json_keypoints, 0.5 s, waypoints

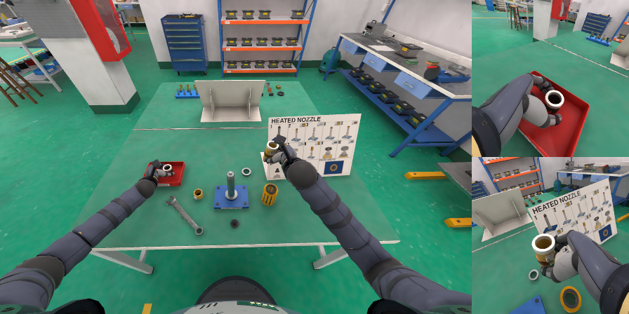R 557 -132 211, 48 51 -71, 73 -68 0, 30, tips 17 23 124, 24 69 125, 6 67 125, -10 43 56, -22 41 51. L 632 342 25, 59 -40 -70, -57 -82 -2, 54, tips 15 -12 124, 24 -81 125, 6 -82 125, -10 -40 65, -22 -40 58. Base. Head 0 48. Camera 129 0 684, 67 0 -74, 0 -100 0
{"right": {"points": [499.3, -193.8, 296.0, 538.9, -115.2, 210.7, 575.4, -149.3, 210.9], "thumb": [16.8, 23.3, 124.4], "index": [24.4, 69.1, 125.4], "middle": [5.7, 67.3, 125.1], "ring": [-9.8, 42.6, 56.0], "little": [-21.9, 41.3, 51.1]}, "left": {"points": [561.4, 390.0, 109.2, 611.1, 312.0, 24.1, 653.8, 372.8, 25.8], "thumb": [15.3, -12.0, 124.5], "index": [23.9, -81.0, 125.2], "middle": [6.4, -81.6, 125.2], "ring": [-9.8, -40.3, 64.9], "little": [-21.7, -39.9, 57.7]}, "base": [0.0, 0.0, 0.000], "head": [0.001, 0.837]}

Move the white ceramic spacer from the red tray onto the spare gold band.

{"right": {"points": [499.0, -194.0, 296.7, 544.0, -120.4, 211.4, 569.8, -144.4, 211.6], "thumb": [19.1, 51.2, 115.4], "index": [21.6, 54.2, 121.2], "middle": [5.4, 54.6, 120.3], "ring": [-9.9, 42.8, 55.9], "little": [-21.5, 41.4, 51.0]}, "left": {"points": [555.2, 393.4, 133.0, 604.2, 316.4, 46.8, 646.7, 376.8, 48.6], "thumb": [15.4, -12.6, 124.5], "index": [23.9, -81.6, 125.2], "middle": [6.3, -81.6, 125.2], "ring": [-9.8, -40.4, 66.1], "little": [-20.9, -38.9, 59.5]}}
